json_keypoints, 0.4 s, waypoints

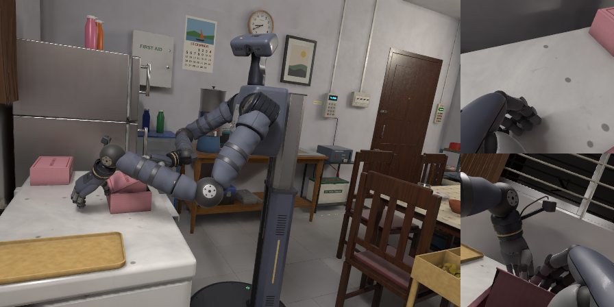R 466 138 956, 48 53 -70, 69 26 67, 37, tips 16 20 124, 21 71 125, 4 73 125, -13 74 122, -28 71 109. L 613 194 897, -11 -61 -79, -95 -16 25, 61, tips 15 -9 124, 21 -85 125, 4 -85 125, -13 -85 122, -27 -87 109. Base. Camera 313 1218 1281, -15 -97 -19, -99 13 10
{"right": {"points": [408.2, 74.5, 1039.7, 446.4, 130.7, 936.7, 486.1, 145.4, 975.3], "thumb": [16.0, 19.8, 124.0], "index": [21.0, 70.9, 125.0], "middle": [4.3, 73.2, 124.8], "ring": [-12.9, 73.7, 121.7], "little": [-27.8, 70.6, 109.4]}, "left": {"points": [626.2, 266.3, 991.9, 574.4, 187.1, 907.7, 651.8, 200.1, 887.0], "thumb": [15.1, -8.7, 124.5], "index": [20.7, -84.8, 125.3], "middle": [4.1, -85.0, 125.3], "ring": [-12.7, -85.0, 121.8], "little": [-27.4, -87.1, 109.1]}, "base": [0.0, 0.0, 0.000]}

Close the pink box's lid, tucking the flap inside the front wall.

{"right": {"points": [406.7, 77.6, 1041.5, 445.5, 129.0, 937.9, 477.5, 141.5, 965.5], "thumb": [15.8, 20.2, 124.1], "index": [20.7, 70.7, 125.1], "middle": [4.3, 73.0, 124.8], "ring": [-12.9, 73.6, 121.7], "little": [-27.8, 70.8, 109.3]}, "left": {"points": [626.2, 266.3, 991.6, 574.3, 187.1, 907.4, 651.8, 200.1, 886.6], "thumb": [14.6, -8.8, 124.0], "index": [20.4, -84.2, 125.4], "middle": [4.2, -84.7, 124.7]}}
